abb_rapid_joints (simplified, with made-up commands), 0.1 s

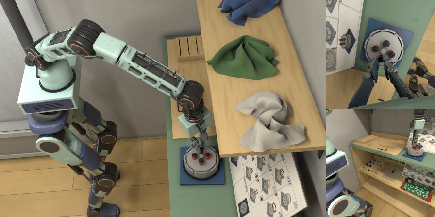R joints 45 51 18 70 -13 58 -144, 560 -354 962, 8 0 -100, -89 -45 -8, 15. Torso joints 398. Base. Camera 476 -1106 2109, -2 63 -77, 99 -8 -9
MoveAbsJ [45.2,50.7,18.2,69.6,-13.1,57.8,-144.2], v10, fine, tool0;
g_MoveTo 14.7;
Set_torso [398.3];
Set_base [0.0,0.0,0.0];

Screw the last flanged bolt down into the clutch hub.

MoveAbsJ [47.3,51.2,21.9,69.7,-16.5,58.1,-159.0], v150, fine, tool0;
Set_base [-0.2,0.1,0.0];
